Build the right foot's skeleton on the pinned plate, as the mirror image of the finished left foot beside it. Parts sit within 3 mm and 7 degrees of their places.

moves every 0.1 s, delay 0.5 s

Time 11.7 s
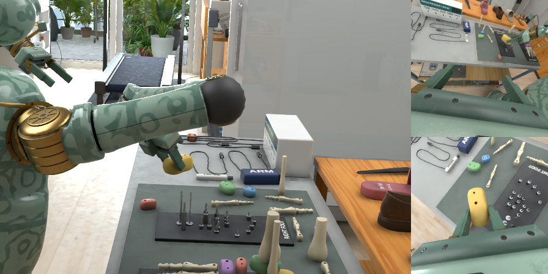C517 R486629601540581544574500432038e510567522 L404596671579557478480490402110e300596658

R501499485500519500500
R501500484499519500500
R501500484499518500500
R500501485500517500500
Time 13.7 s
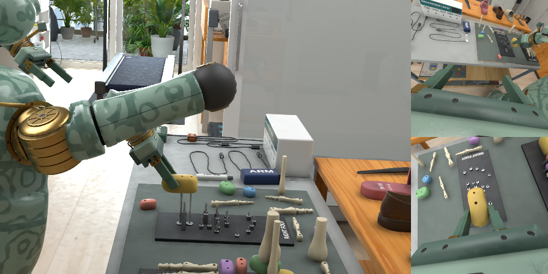C517 R488634582559580501504499400038e506564534 L403596671579557478480490402110e300596658

R500524500
R500520500
R500513500
R501507500
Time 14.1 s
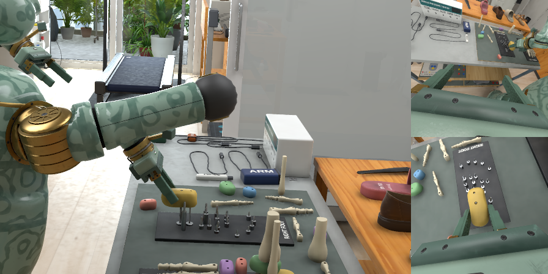C517 R488644582559581502504499400038e507569537 L403596671579557478480490402110e300596658

hold
hold
hold
hold
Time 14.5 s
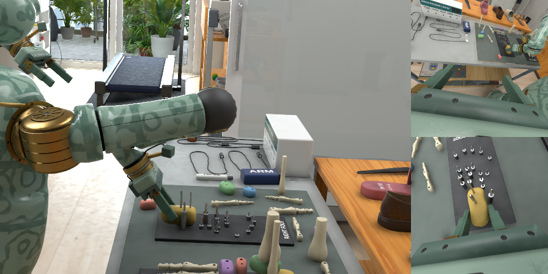C517 R488654582559581502504499400039e507577540 L403596671579557478480490402110e300596658

R501504500500499501510
hold
R501502500500500501500
R499499499
R499497499
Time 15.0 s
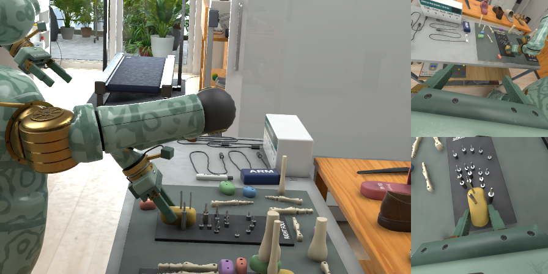C517 R488654582560580502504499400038e507577541 L403596671579557478480490402110e300596658

R499487499
R500475500
R501460501
R502452503500499500492
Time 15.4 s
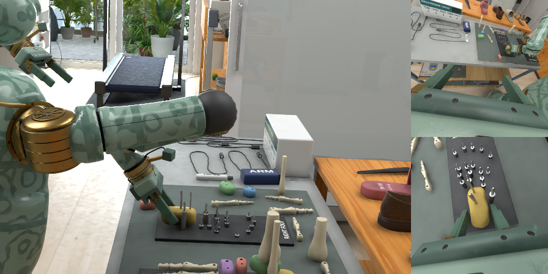C517 R488655582559581502504499400048e507578541 L404596671579557478480490402110e300596658

R509455510500498500500
R517464518500496500500
R526480527500495500500
R532496534500493500500
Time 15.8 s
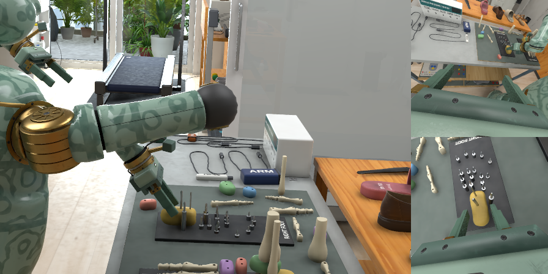C517 R488648582559581502504499400048e507574539 L403596671579557478480490402110e300596658

R535510537500492500500e502510506
R535519537501492500500
R534526535501493500500
R532530533501493499500
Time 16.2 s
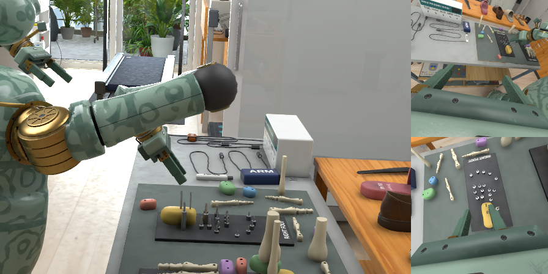C517 R493630588559581504508499400040e506564533 L403596671579557478480490402110e300596658

R529531531501493499500
R525530527501494499500
R518526520501495500500
R511520512
